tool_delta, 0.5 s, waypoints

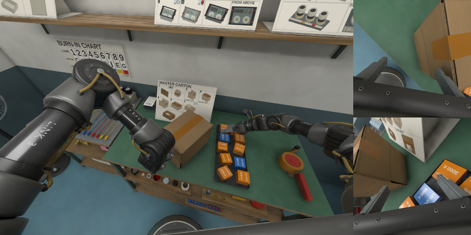R 314 644 511, -74 61 30, 63 44 64, 110. L -77 593 285, 1 90 44, 93 -17 34, 110. Base. Head -5 47. Camera 758, 0 73 69, 100 0 0

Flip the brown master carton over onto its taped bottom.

R550500594500502499500 L478480558500500500500 B500500500 E499500
